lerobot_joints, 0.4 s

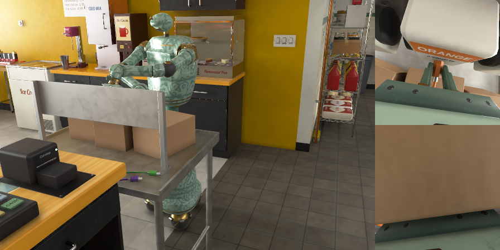R joints 71 -10 -108 73 79 -76 -87, 394 138 68, 24 13 -96, 41 -91 -3, 23. L joints 80 28 -74 61 73 -88 -96, 686 281 265, 51 22 -83, 40 -92 0, 23. Torso joints 493. Base. Camera 1541 1885 750, -63 -70 -33, -74 67 -2
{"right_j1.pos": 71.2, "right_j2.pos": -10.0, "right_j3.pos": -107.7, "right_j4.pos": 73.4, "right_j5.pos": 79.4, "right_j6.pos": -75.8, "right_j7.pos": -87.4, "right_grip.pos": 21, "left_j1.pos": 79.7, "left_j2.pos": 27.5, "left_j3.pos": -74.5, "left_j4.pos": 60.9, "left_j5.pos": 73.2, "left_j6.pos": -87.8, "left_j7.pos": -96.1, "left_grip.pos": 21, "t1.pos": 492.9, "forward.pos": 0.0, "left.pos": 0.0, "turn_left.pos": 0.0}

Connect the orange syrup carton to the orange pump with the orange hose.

{"right_j1.pos": 71.2, "right_j2.pos": -10.2, "right_j3.pos": -107.7, "right_j4.pos": 73.2, "right_j5.pos": 79.6, "right_j6.pos": -75.9, "right_j7.pos": -87.4, "right_grip.pos": 35, "left_j1.pos": 79.7, "left_j2.pos": 27.3, "left_j3.pos": -74.4, "left_j4.pos": 60.5, "left_j5.pos": 73.2, "left_j6.pos": -87.7, "left_j7.pos": -96.2, "left_grip.pos": 34, "t1.pos": 492.8, "forward.pos": -1.1, "left.pos": -0.5, "turn_left.pos": 0.0}
